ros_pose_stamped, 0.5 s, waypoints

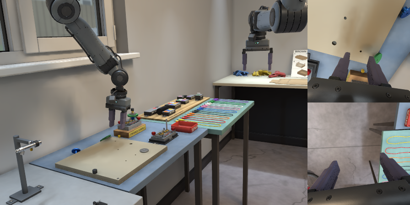R 508 -96 1100, 0 0 -100, 0 100 0, 94. L 168 444 897, -2 14 -99, -5 99 14, 41. Base. Camera -828 -188 1239, 89 40 -21, 40 -91 -6
right_pose: {position: {x: 0.5076, y: -0.0956, z: 1.0995}, orientation: {x: 0.000, y: -1.000, z: 0.000, w: 0.000}}
right_gripper: {position: 0.0940}
left_pose: {position: {x: 0.1679, y: 0.4437, z: 0.8966}, orientation: {x: 0.028, y: -0.997, z: -0.071, w: 0.010}}
left_gripper: {position: 0.0411}
base: {forward: 0.0000, left: 0.0000, turn_left: 0.000}

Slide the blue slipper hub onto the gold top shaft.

right_pose: {position: {x: 0.5076, y: -0.0954, z: 1.0995}, orientation: {x: 0.000, y: -1.000, z: 0.000, w: 0.000}}
left_pose: {position: {x: 0.0890, y: 0.5267, z: 0.8781}, orientation: {x: 0.300, y: -0.949, z: -0.090, w: 0.037}}
base: {forward: 0.0000, left: -0.0001, turn_left: 0.000}
